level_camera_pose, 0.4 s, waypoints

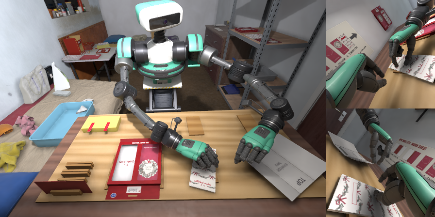R 148 498 305, 54 78 -32, 67 -63 -40, 11, tips 16 30 124, 16 69 125, 6 43 74, -10 40 66, -21 40 59. L 236 455 295, -32 91 -25, 71 41 57, 0, tips 15 -38 125, 16 -56 125, 6 -43 74, -10 -40 66, -22 -39 59. Base. Camera 542, -3 60 80, 100 5 0
R537624326554578468567437460011t500500500i500500500m500500500r500500500l500500500 L559614324468591475571541557000t500500500i500500500m500500500r500500500l500500500 B500500500

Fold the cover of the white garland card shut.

R537620326553578468567438460021t499489501 L556612322468591475571541558027t500522500i498478500m499500500
